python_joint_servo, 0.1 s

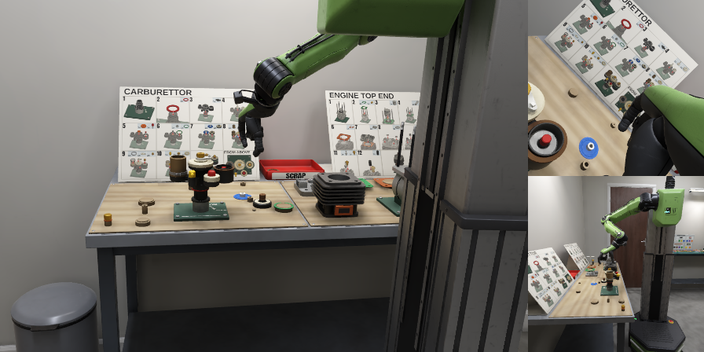R joints -49 63 130 -87 114, 228 -443 153, -3 -12 -99, 37 -92 9, 40, tips 15 10 116, 15 85 118, 6 44 75, -10 40 66. Torso joints 813. Base. Camera 220 719 414, -2 -96 -27, -100 1 4
arm.servo_j([-0.857, 1.096, 2.272, -1.517, 1.996])
arm.gripper.move(0.040)
arm.move_thumb(0.015, 0.010, 0.116)
arm.move_index(0.015, 0.085, 0.118)
arm.move_middle(0.006, 0.044, 0.075)
arm.move_ring(-0.010, 0.040, 0.066)
torso.move(0.813)
base.move(0.000, 0.000, 0.000)

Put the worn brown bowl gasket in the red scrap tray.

arm.servo_j([-0.732, 1.001, 2.275, -1.498, 1.827])
arm.gripper.move(0.037)
arm.move_thumb(0.015, 0.012, 0.114)
arm.move_index(0.015, 0.082, 0.116)
base.move(0.000, 0.000, 0.001)
